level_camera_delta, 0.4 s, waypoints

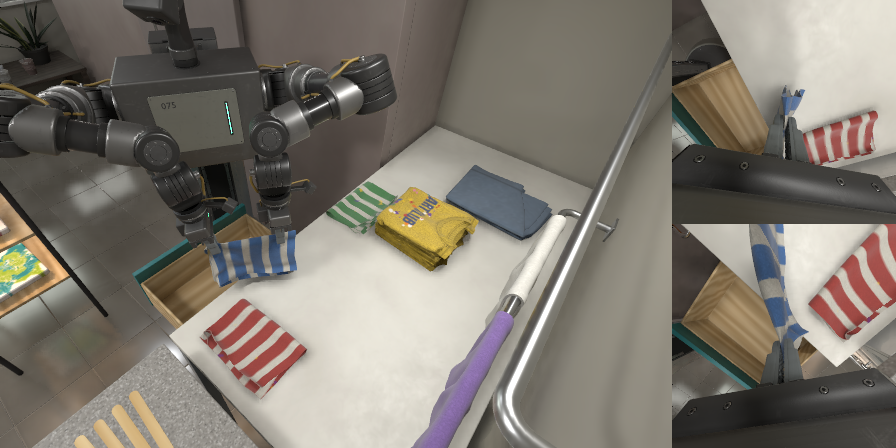R -267 672 561, 15 99 4, 27 0 -96, 4. L -114 673 602, 0 100 0, 27 0 -96, 5. Base. Camera 1649, 3 72 70, 100 -4 0

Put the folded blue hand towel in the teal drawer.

R442515486501442500496 L403514555500443500501 B500500500
